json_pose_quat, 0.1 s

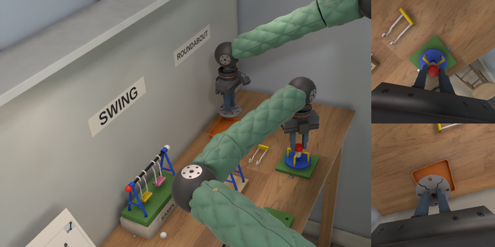R 846 -479 119, 0 0 -100, -1 100 0, 20. L 544 -410 84, 0 0 -100, -75 -66 0, 27. Base. Camera 115 689 980, 52 -64 -56, -81 -58 -10
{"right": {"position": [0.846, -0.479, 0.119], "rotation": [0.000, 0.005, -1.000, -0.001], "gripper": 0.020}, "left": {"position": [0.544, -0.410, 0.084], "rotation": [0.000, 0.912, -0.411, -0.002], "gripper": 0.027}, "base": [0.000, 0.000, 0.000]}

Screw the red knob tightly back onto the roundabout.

{"right": {"position": [0.846, -0.478, 0.119], "gripper": 0.013}, "left": {"position": [0.544, -0.410, 0.083], "rotation": [-0.001, 0.908, -0.419, -0.001], "gripper": 0.017}}
